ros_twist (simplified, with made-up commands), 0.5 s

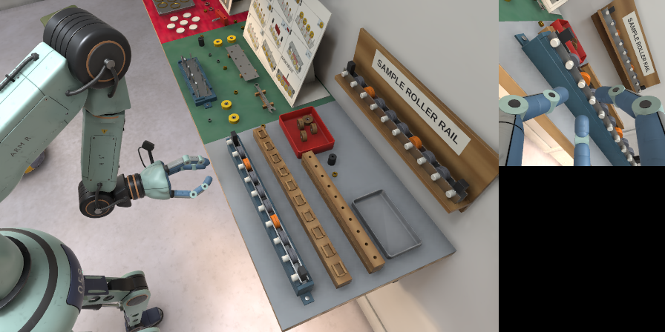R 416 107 83, 99 -2 -16, 7 -87 49, 35, tips 0 -26 146, 22 13 147, -22 13 147. Base. Camera 363 -402 778, 19 55 -81, 92 -39 -5

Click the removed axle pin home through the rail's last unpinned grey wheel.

finished: true
